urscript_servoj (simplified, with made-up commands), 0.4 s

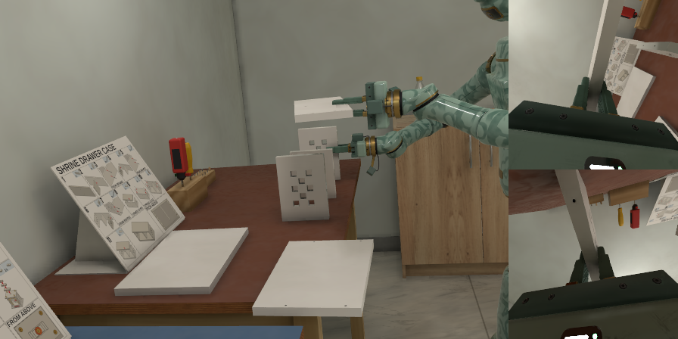R joints 58 42 -73 101 -20 -67 -63, 664 -208 912, 100 0 0, 0 100 -1, 17. L joints 45 72 -31 132 17 -55 -4, 581 312 1113, 100 -9 1, 1 1 -100, 17. Torso joints 254. Base. Camera 450 1815 1297, 23 -95 -21, -97 -21 -11
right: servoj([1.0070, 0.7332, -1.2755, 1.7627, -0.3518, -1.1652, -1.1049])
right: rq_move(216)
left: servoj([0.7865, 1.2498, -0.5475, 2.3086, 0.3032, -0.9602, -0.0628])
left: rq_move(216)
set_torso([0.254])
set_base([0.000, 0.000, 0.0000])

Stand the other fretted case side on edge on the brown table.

right: servoj([0.9950, 0.7243, -1.2780, 1.7421, -0.3817, -1.1583, -1.0851])
right: rq_move(254)
left: servoj([0.7799, 1.2442, -0.5436, 2.3071, 0.2857, -0.9566, -0.0549])
left: rq_move(255)
set_base([0.000, 0.000, -0.0001])
